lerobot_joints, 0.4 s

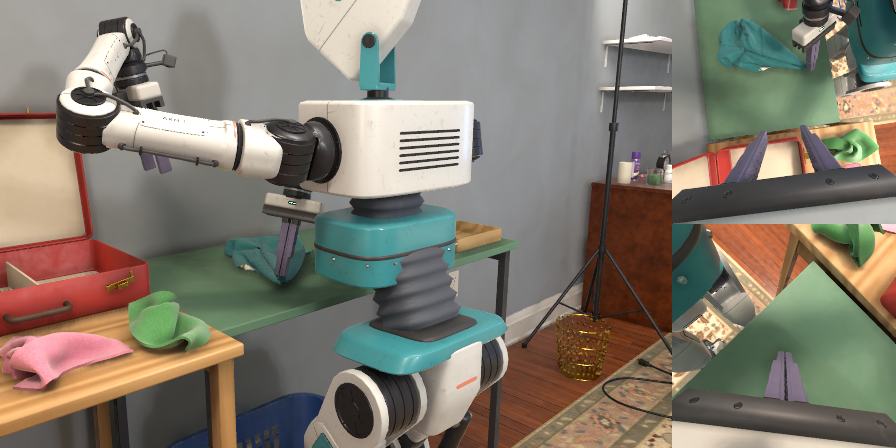R joints 80 12 -90 118 -100 73 -21, 273 93 51, -7 33 -94, 81 57 14, 1. L joints 112 67 -79 100 -63 110 -46, 397 313 292, 1 -24 -97, -100 -2 0, 61. Torso joints 312. Base. Camera -757 835 421, 74 -65 -20, -66 -75 0
{"right_j1.pos": 80.5, "right_j2.pos": 11.9, "right_j3.pos": -90.1, "right_j4.pos": 117.6, "right_j5.pos": -100.2, "right_j6.pos": 73.0, "right_j7.pos": -21.0, "right_grip.pos": 1, "left_j1.pos": 112.4, "left_j2.pos": 66.8, "left_j3.pos": -79.1, "left_j4.pos": 99.8, "left_j5.pos": -63.3, "left_j6.pos": 109.9, "left_j7.pos": -46.3, "left_grip.pos": 47, "t1.pos": 311.7, "forward.pos": 0.0, "left.pos": 0.0, "turn_left.pos": 0.0}

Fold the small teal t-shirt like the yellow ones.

{"right_j1.pos": 79.5, "right_j2.pos": 11.4, "right_j3.pos": -91.3, "right_j4.pos": 117.6, "right_j5.pos": -101.9, "right_j6.pos": 72.3, "right_j7.pos": -20.4, "right_grip.pos": 12, "left_j1.pos": 112.5, "left_j2.pos": 66.9, "left_j3.pos": -79.1, "left_j4.pos": 99.8, "left_j5.pos": -63.3, "left_j6.pos": 109.9, "left_j7.pos": -46.3, "left_grip.pos": 47, "t1.pos": 311.7, "forward.pos": 0.0, "left.pos": 0.0, "turn_left.pos": 0.0}
